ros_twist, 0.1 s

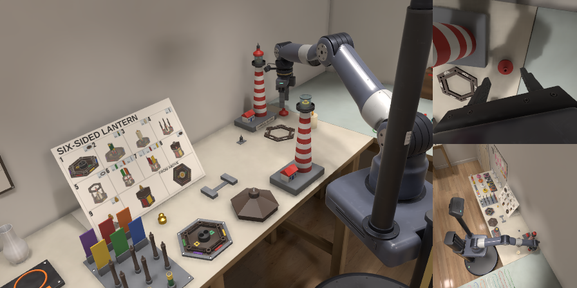R 716 6 69, -2 0 -100, 74 -67 -1, 68. Base. Camera -595 733 772, 82 -25 -52, -34 -94 -8

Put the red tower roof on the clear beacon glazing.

twist: {linear: {x: 0.004, y: -0.003, z: -0.017}, angular: {x: 0.00, y: 0.00, z: 0.00}}
gripper: {position: 0.068}
cmd_vel: {linear: {x: 0.000, y: 0.000}, angular: {z: 0.00}}
